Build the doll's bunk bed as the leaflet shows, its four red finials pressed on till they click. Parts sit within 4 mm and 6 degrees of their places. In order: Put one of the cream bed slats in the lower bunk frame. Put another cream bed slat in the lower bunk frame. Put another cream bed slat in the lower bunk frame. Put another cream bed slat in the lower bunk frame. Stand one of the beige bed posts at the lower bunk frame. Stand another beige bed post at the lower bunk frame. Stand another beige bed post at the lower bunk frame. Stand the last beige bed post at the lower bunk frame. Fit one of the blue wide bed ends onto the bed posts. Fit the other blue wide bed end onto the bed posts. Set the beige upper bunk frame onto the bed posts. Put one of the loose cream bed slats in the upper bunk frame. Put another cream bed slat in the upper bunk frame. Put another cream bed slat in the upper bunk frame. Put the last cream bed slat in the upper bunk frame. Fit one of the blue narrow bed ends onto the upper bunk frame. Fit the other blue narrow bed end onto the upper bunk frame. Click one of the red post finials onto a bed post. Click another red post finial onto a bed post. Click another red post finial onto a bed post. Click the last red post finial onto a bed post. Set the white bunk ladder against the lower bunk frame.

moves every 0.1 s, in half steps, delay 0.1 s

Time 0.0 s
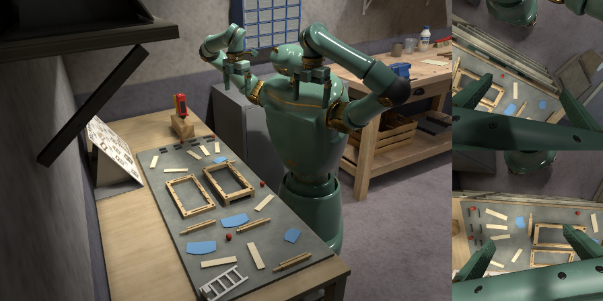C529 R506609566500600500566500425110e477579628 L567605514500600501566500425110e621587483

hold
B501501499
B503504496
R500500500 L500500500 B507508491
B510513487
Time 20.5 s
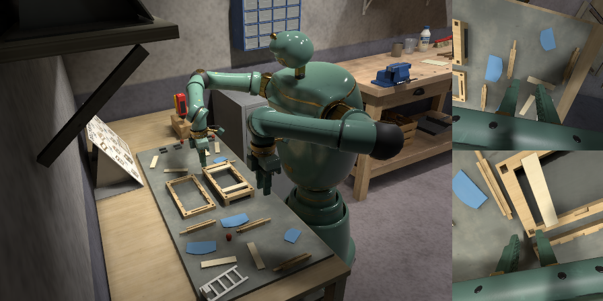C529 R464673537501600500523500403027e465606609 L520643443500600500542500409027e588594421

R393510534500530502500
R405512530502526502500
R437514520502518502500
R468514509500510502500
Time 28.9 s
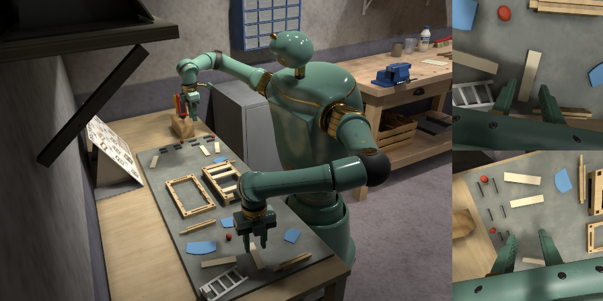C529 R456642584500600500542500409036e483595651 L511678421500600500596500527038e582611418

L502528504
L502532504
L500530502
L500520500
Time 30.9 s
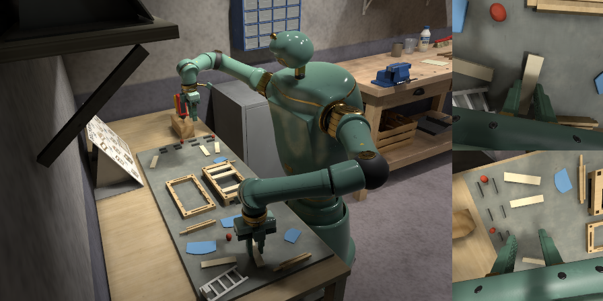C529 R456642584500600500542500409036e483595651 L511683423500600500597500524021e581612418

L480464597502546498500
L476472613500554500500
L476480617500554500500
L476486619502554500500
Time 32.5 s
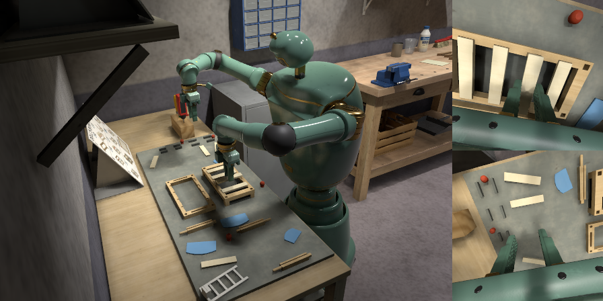C529 R456642584500600500542500409036e483595651 L493675509500600500541500409021e531604450

hold
hold
L502504498494500492500
L502508498487498486500
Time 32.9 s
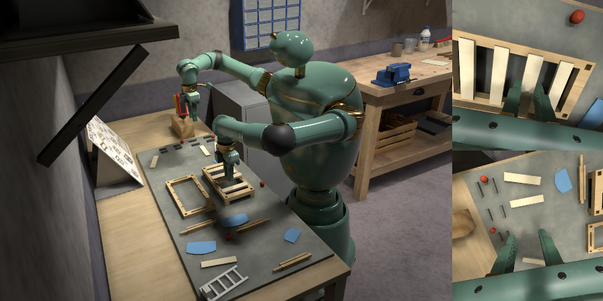C529 R456642584500600500542500409036e483595651 L493675509501600500541500409021e531604450

L502510500
L500506500
L500504498
L498502500
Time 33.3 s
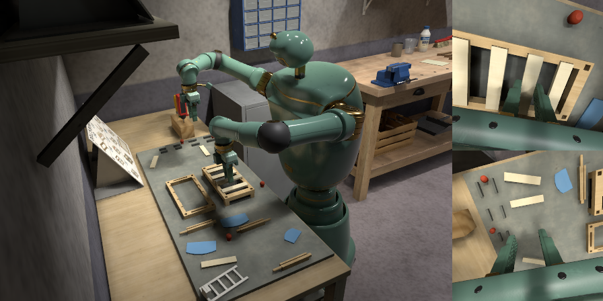C529 R456642584500600500542500409036e483595652 L493677508506600495542493409021e528604454

L498502502504500506500
L500504500508500512500
L502504498508500510500
L502506500
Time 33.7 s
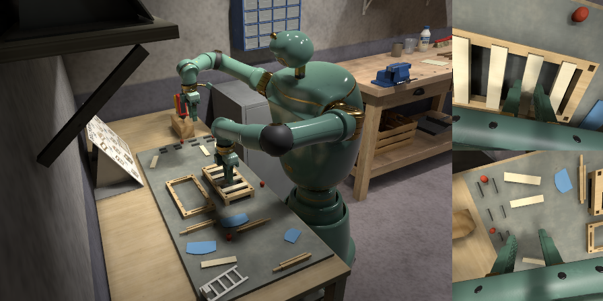C529 R456642584500600500542500409036e483595651 L492678508501600499542499409021e529605451

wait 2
L502502500
hold
L502502500500500500515
hold
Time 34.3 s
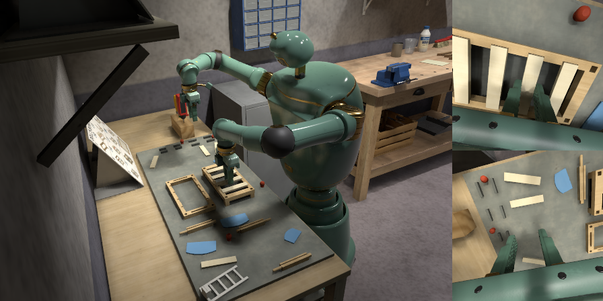C529 R456642584500600500542500409036e483595651 L492678509500600500542500409021e530606450

hold
hold
L502496500
L502486498
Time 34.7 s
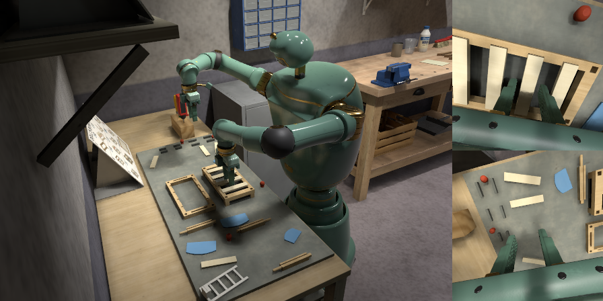C529 R456642584500600500542500409036e483595651 L492679508500600500542500409036e530606450

L504476494500494498500
L511474476502476494500
L518478453504458490500
L529488431503438484500
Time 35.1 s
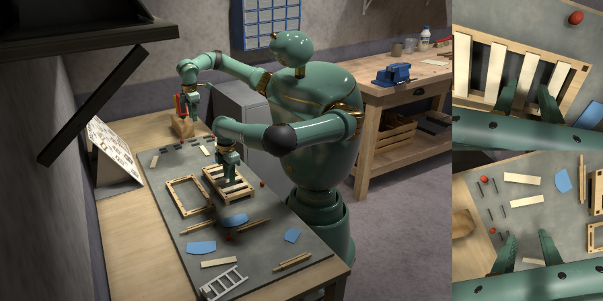C529 R456642584500600500542500409036e483595651 L493675506502600501549499413036e532604448

L537496415501422480500
L539500409499416476500
L539502409495418474500
L539502411491418472500
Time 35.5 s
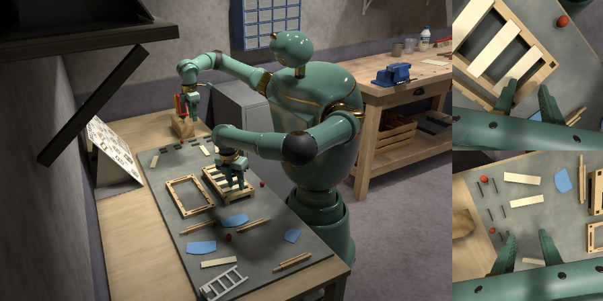C529 R456642584500600500542500409036e483595652 L501673488515599507587491452036e544606436

L541502410489418470500
L539502409487420470500
L539502407483420469500
L539500407479420467500
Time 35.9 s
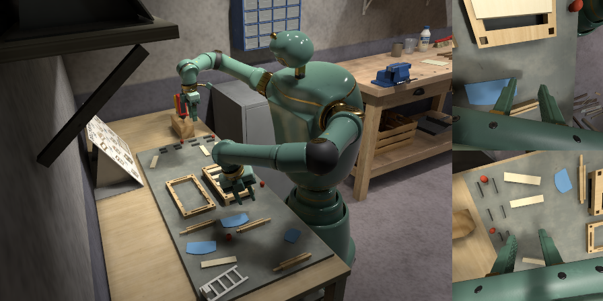C529 R456642584500600500542500409036e483595652 L509674469529595514594469512036e555607428

L539500411477424465500
L539500409475426463500
L539500407471426463500
L539500409467430463500
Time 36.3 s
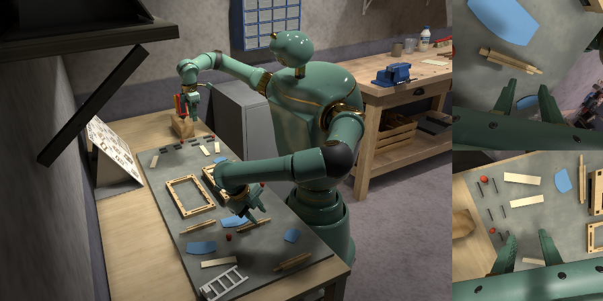C529 R456642584500600500542500409036e483595652 L518674448543588521559455567036e562607424

L539500409465430461500
L537500407462432457500
L537500409460436457500
L535502413460442459500
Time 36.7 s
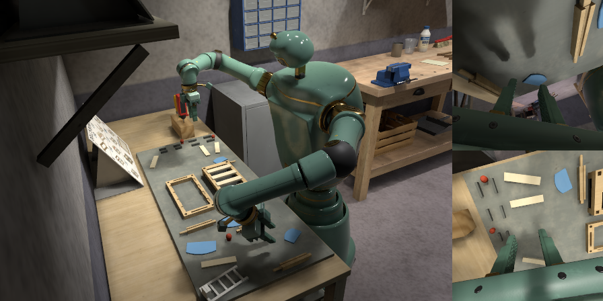C529 R456642584500600500542500409036e483595652 L526674428556579527501467594036e563607424

L531506423463450463500
L520510449473468475500
L509512472483484487500
L504508488492494494500
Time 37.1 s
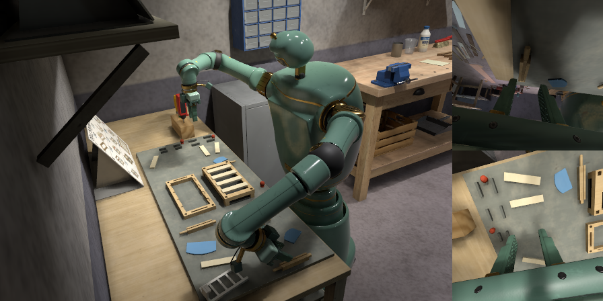C529 R456642584500600500542500409036e483595651 L533675412564570531460496592036e557609427

hold
hold
hold
L500512500502502498496
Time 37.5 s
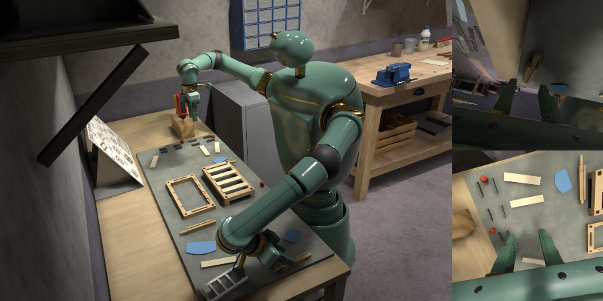C529 R456642584500600500542500409036e483595651 L533677410565570530458500591036e555611427

L500526500502504498500
L500532502
L500528502e502526498
L502520500
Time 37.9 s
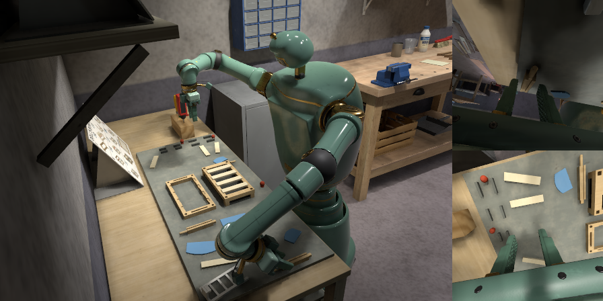C529 R456642584500600500542500409036e483595651 L533682411566569530459500591032e553614428

L502512500
hold
L500500500
hold
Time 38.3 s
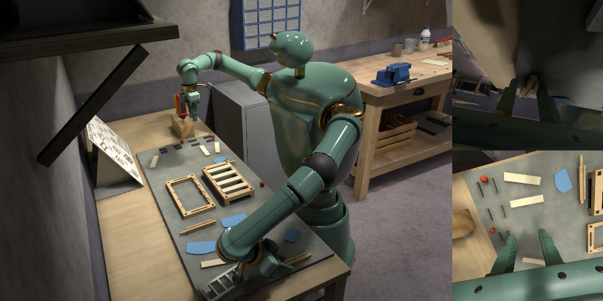C529 R456642584500600500542500409036e483595651 L533684411566569530459500591032e554617428

hold
L502498500500500500468
hold
hold
L500500502
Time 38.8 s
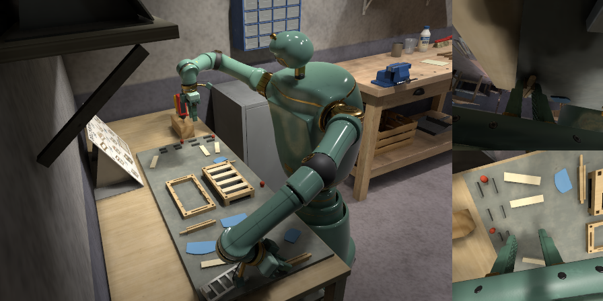C529 R456642584500600500542500409036e483595651 L533684410566569530459500591015e553617428

L500498502
L500488502
L500474504502502502500
L499464518512512506500
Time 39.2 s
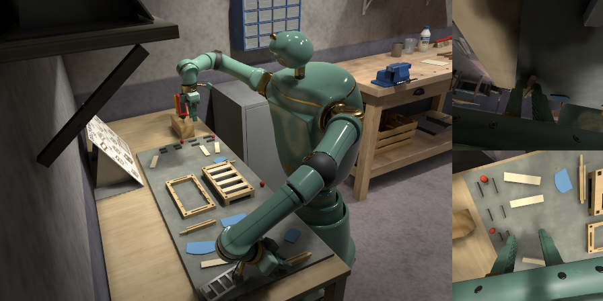C529 R456642584500600500542500409036e483595651 L533683411566569530460500591015e554617428

L493460534524526511500
L488464554539542519500
L485470573551552524500
L483474579555556524500
